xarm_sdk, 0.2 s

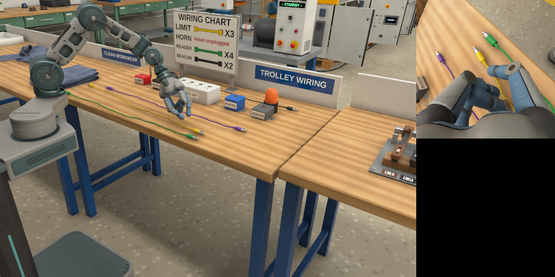R 522 -300 917, -5 -61 -79, 10 79 -61, 0, tips 0 21 129, 18 0 158, 0 -19 96, -18 0 158. Base. Camera -477 -1098 1468, 73 50 -46, 57 -82 0
arm.set_servo_cartesian([521.6, -299.9, 916.9, -142.5, 1.3, 174.0])
arm.set_gripper_position(0)
arm.move_thumb(0.0, 20.6, 129.0)
arm.move_index(17.6, 0.0, 157.7)
arm.move_middle(0.0, -18.8, 96.4)
arm.move_ring(-17.6, 0.0, 157.7)
base.move(0.0, 0.0, 0.0)

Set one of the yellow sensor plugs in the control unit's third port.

arm.set_servo_cartesian([523.8, -306.3, 902.4, -143.0, 0.2, 176.1])
arm.move_thumb(0.0, 28.1, 121.1)
arm.move_index(17.7, 0.0, 157.7)
arm.move_middle(0.0, -23.5, 99.0)
arm.move_ring(-17.7, 0.0, 157.7)
